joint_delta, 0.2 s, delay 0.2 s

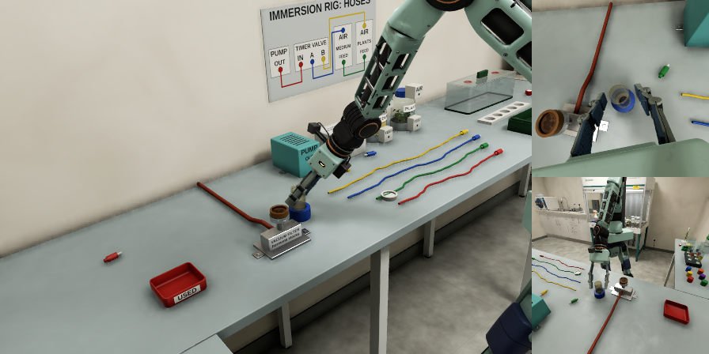R joints 17 40 -22 114 -53 -17 -123, 543 -343 72, 53 -31 -79, -50 -87 0, 64. Torso joints 396. Base. Camera 528 673 607, 9 -90 -43, -99 -5 -10

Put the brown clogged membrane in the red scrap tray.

R569386613525342587602500 B500500500
